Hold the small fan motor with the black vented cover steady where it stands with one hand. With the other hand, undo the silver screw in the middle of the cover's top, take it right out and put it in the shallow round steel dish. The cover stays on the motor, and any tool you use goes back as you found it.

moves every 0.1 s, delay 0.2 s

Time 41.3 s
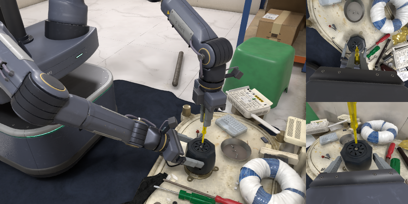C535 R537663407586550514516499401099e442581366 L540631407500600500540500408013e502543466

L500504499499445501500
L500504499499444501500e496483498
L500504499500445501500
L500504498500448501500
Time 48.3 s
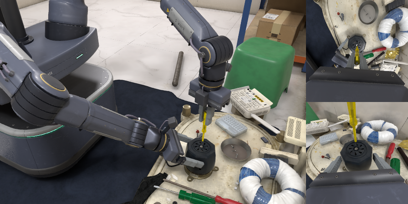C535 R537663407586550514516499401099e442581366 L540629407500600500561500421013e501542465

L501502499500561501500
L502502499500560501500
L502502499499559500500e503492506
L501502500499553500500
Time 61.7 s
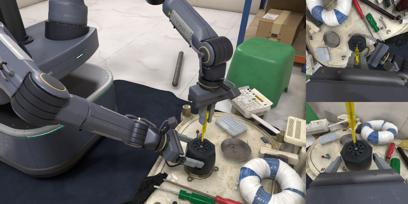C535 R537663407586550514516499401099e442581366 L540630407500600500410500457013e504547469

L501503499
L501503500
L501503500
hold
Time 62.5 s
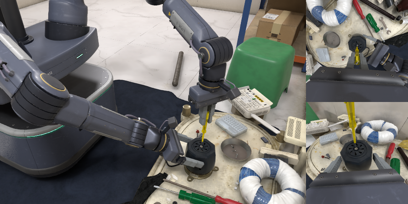C535 R537663407586550514516499401099e442581366 L540630407500600500410500457013e504547469

L501503499500451500500
L502503499500445500500
L502503499500444500500
L502503499500443500500
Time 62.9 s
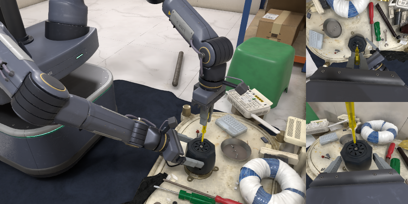C535 R537663407586550514516499401099e442581366 L540630407500600500443500418013e503545468

L502503499500445500500
L502503499500444499500
L502503499501445499500e496483496
L503503499501445499500
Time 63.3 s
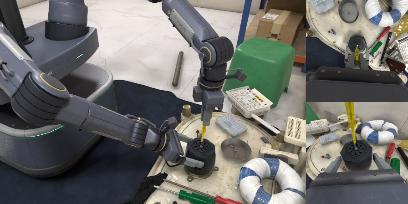C535 R537663407586550514516499401099e442581366 L540630408499600500521500402013e503544467

L503503499500445499500
L503503499500444499500
L503503499500446499500
L503503499501445499500
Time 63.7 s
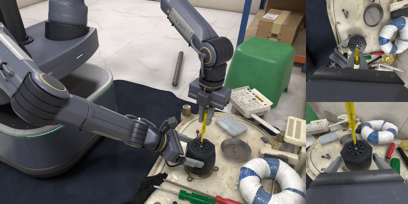C535 R537663407586550514516499401099e442581366 L540630407499600500586500449013e501541465

L503503500500446499500
L503503500500458499500
L503504500501471500500e492484491
L503502500501485499500e490481487
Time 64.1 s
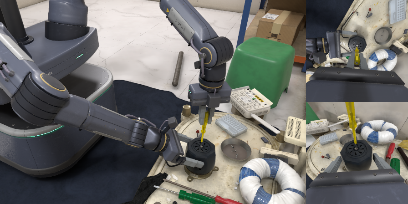C535 R537663407586550514516499401099e442581366 L540630407499600499597501526013e500540463

L502499500501501499500
L503497500501515499500
L502498498500525499500
L501501499500536500500e505493509
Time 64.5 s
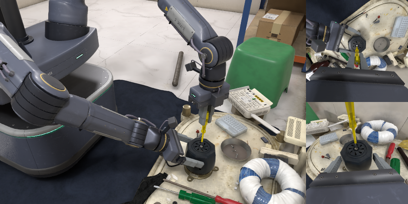C535 R537663407586550514516499401099e442581366 L540630408500600500588500547013e498537460

L501502499500549501500e508498515
L502502499500558500500
L502502499500559500500
L501502499500560500500
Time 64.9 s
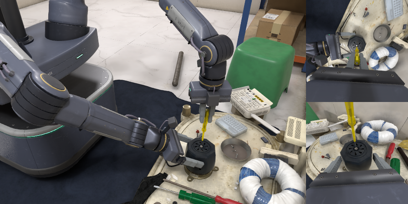C535 R537663407586550514516499401099e442581366 L540629407500600500600500497013e500539463

L502502499500559500500
L501502499500560500500
L501502499500560500500
L501502499500561501500
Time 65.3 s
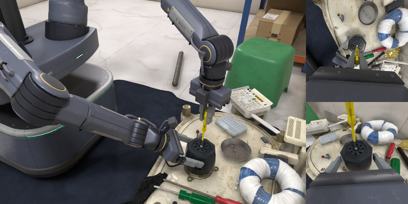C535 R537663407586550514516499401099e442581366 L540629407500600500560500420013e502541466

L502502499500561501500
L502502499499560500500
L502502499499560500500
L501502500500555500500
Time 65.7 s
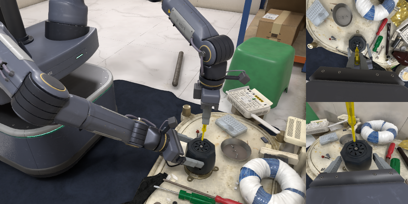C535 R537663407586550514516499401099e442581366 L540629407500600500475500403013e503544468

L500503500500543500500e502491506
L500504500500526500500
L501504500500512500500
L501504499
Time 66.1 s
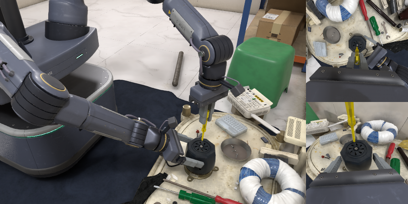C535 R537663407586550514516499401099e442581366 L540629408500600500415500448013e504545469

L502503498
L503503498
L503503498
L503503498
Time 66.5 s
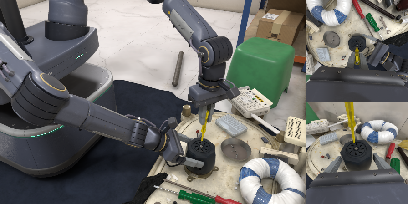C535 R537663407586550514516499401099e442581366 L540630408500600500409500458013e504546469

L503503498
hold
L501503499
L500503500
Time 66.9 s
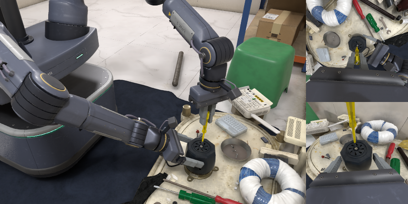C535 R537663407586550514516499401099e442581366 L540630407500600500410500457013e503547468

hold
hold
hold
L501503499500488501500
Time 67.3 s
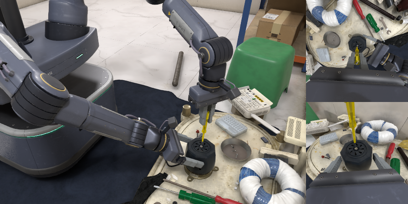C535 R537663407586550514516499401099e442581366 L540630407501600500410501457013e504546469

L502503499500474501500
L501503499500460501500
L501503499500449500500
L501503499500443500500
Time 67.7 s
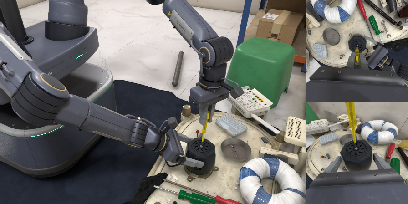C535 R537663407586550514516499401099e442581366 L540630407500600500419500442013e503546469

L502503499500442500500
L502503499500443500500
L502503499500441500500e497483498
L502503499500442500500
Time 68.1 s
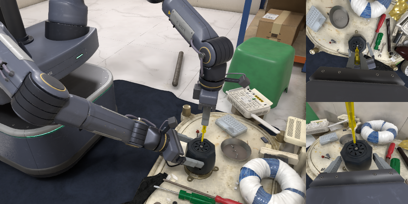C535 R537663407586550514516499401099e442581366 L540630408500600500484500401013e503545468

L502503498500445499500
L503503499500455499500
L503503499500466499500
L502503499500481500500
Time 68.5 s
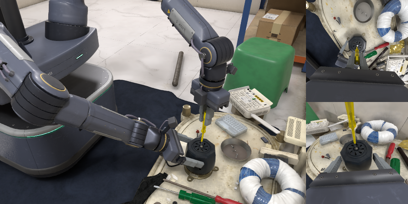C535 R537663407586550514516499401099e442581366 L540630407499600500563500422013e501542465

hold
hold
R501504500501501501490 L502499499500508499500
R501504500501501501511 L502496499500513499500
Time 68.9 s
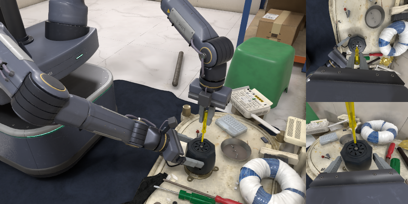C535 R537663407586550514516499401099e442581366 L540630407499600500584500446013e501542465

L502497499500510500500
hold
hold
hold
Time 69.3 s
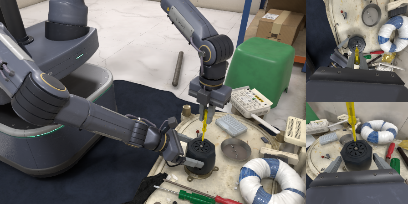C535 R537663407586550513516499401099e442581366 L540629407500600500577500436013e501541465

R502501500500500500500 L501501499
R500501500
R495499499 L501498499
R489496498500500500460 L501493499
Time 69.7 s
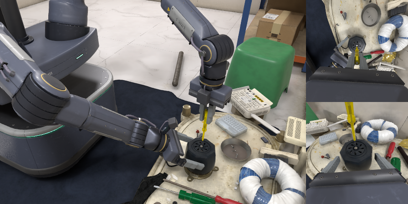C535 R537663407586550513516500401110e442581366 L540629407500600500577500436013e501541465

R481490497500499500460 L501486499500501500500
R475486497501499499460 L500483500500504500500
R474484499502497496460e476491473 L497486501500512501500
R475484503503494493460 L494494503500521501500
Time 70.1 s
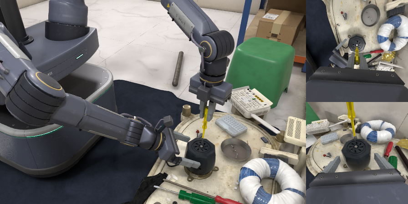C535 R532660406586550514516500401100e440578362 L540625407500600500576500436013e501538466

R481485505504491489463 L492503505500530500500
R485487507505489487500 L489510505500536500500
R486488508505488486500 L487512506500540500500
R486488508505488486500 L487513506500541500500
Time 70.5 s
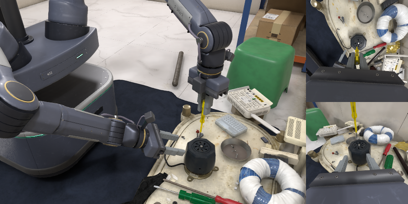C535 R522653406589540522524502403050e428579352 L537621409500600500555500416013e502534469

R486488508505489486500 L488513505500540501500
R486488509505489486500 L488513506500541501500
R486489508505489487500 L487513506500541500500
R487490508504489489500 L487513506500541500500
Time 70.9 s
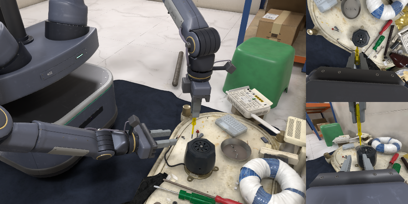C535 R515647410590520539540503408035e416587348 L531626411500600500498500400013e504534474

R491494506503492492500 L487513506500541500500
R495497503502495495500 L487513506500541501500
R498499501 L487513505500540501500
L487513506500541500500e502496508
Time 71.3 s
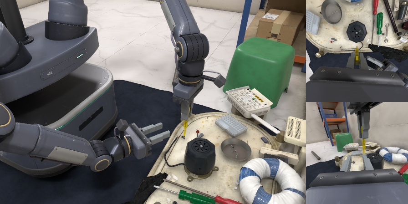C535 R510642413585502553553500415035e418585348 L526631414500600500440500420013e506536478

L488512506499538500500e502495508
R502502500 L489511505500535501500
R504502502 L493509504500525501500
R507502505 L496506502500516500500
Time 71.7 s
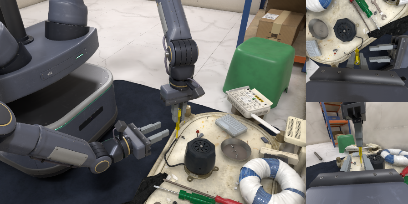C535 R509641413584500555555500416035e418585348 L520635417500600500405500467013e507537481

R513502508 L498503501500508500500
R517503510
R518502511
R516502509
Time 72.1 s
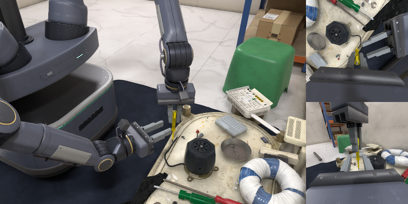C535 R512641415584500555555500416035e421586350 L517638418500600500400500494013e508539482

R513502508
R508502504500500500465
R505502502
hold
